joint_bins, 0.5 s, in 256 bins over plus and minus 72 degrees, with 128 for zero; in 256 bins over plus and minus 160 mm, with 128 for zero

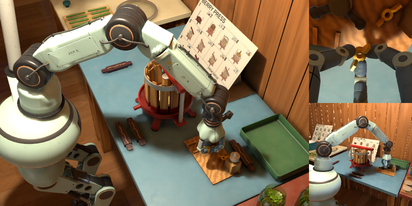R joints 40 46 80 8 47 60, 433 -383 74, 1 0 -100, -25 -97 0, 13, tips 0 -16 146, 12 7 147, -11 6 146. Torso joints 253. Base. Camera -53 -998 1136, 28 62 -73, 91 -42 -1

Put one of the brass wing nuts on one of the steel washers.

113 112 135 124 136 99 0 128 131 126 125 126 125 130 127 127 128 128 128 128
